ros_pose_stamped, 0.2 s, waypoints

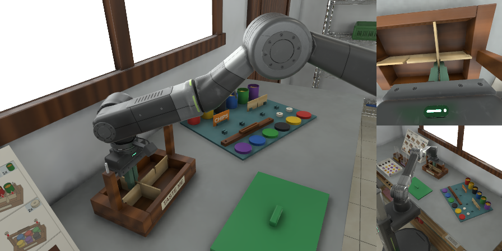R 740 322 50, 0 0 -100, -9 100 0, 3. Base. Camera 292 687 526, 50 -72 -48, -84 -54 -5
pose: {position: {x: 0.7398, y: 0.3218, z: 0.0502}, orientation: {x: 0.043, y: -0.999, z: 0.001, w: 0.001}}
gripper: {position: 0.0030}
base: {forward: 0.0000, left: 0.0000, turn_left: 0.000}

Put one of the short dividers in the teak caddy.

pose: {position: {x: 0.7401, y: 0.3219, z: 0.0478}, orientation: {x: 0.043, y: -0.999, z: 0.001, w: 0.002}}
gripper: {position: 0.0160}
base: {forward: 0.0000, left: 0.0001, turn_left: 0.000}
